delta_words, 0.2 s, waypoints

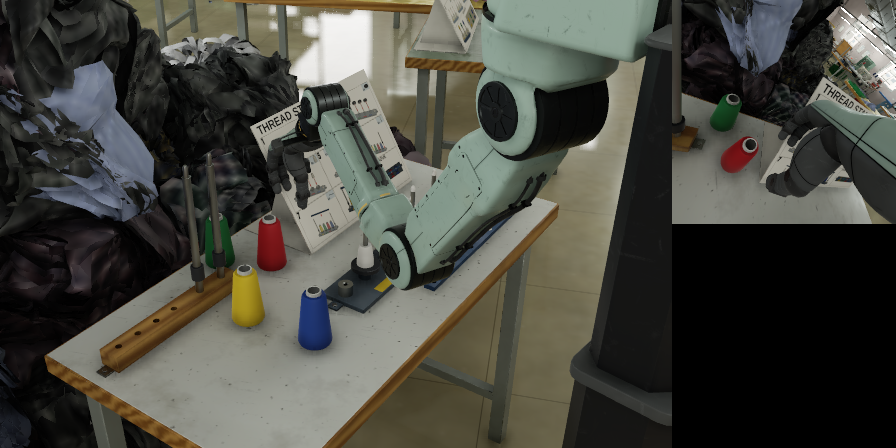R -99 771 1422, 3 100 2, -53 0 85, 62, tips 19 15 149, 31 97 150, 8 97 150, -13 49 80. Camera 1695, -1 51 86, 100 1 0

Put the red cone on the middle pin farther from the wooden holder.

R left 36 down 13 near 15 tipnear 1 tipleft 1 close 1t500500500i500500500m500500500r500500500
